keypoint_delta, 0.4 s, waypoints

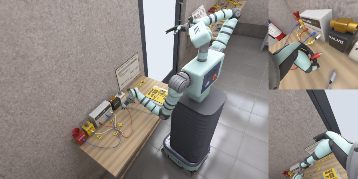R 215 595 1261, -84 23 -48, -46 16 87, 81, tips 13 -10 103, 18 89 104, 3 90 105. L -208 1113 989, -13 93 34, 75 -13 64, 4, tips 15 -28 90, 16 -50 91, 5 -38 53. Base. Camera 1186, -8 67 73, 99 11 0

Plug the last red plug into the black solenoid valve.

R500500500500500500500500500 L485529519482500493495499494t501494497i500505497m500500501 B500500500
